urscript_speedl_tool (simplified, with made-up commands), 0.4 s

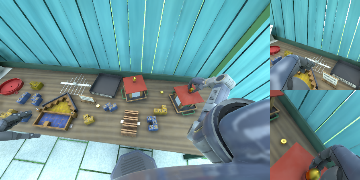R 412 632 455, 0 100 0, -29 0 96, 16, tips 14 31 124, 24 63 125, 6 61 125, -10 40 59, -21 40 54. L -429 444 143, 45 73 51, 63 14 -76, 96, tips 15 12 123, 21 -106 124, 4 -106 125, -13 -107 122, -28 -104 102. Base. Head -18 54. Camera 1652, 0 81 58, 100 0 0

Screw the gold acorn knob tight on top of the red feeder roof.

right: speedl(in_tool([0.000, 0.000, 0.000, 0.00, 0.00, 1.98]), a=5)
right: rq_move(251)
right: set_thumb([0.000, 0.000, 0.000])
right: set_index([0.000, 0.000, 0.000])
right: set_middle([0.000, 0.000, 0.000])
right: set_ring([0.000, 0.001, -0.003])
right: set_little([-0.001, 0.001, -0.003])
left: speedl(in_tool([-0.001, -0.001, 0.000, 0.00, 0.00, 0.00]), a=5)
left: rq_move(0)
left: set_thumb([0.000, 0.000, 0.000])
left: set_index([0.000, 0.000, 0.000])
left: set_middle([0.000, 0.000, 0.000])
left: set_ring([0.000, 0.000, 0.000])
left: set_little([0.000, 0.000, 0.000])
set_base([0.000, 0.000, 0.000])
set_head([0.00, 0.00])
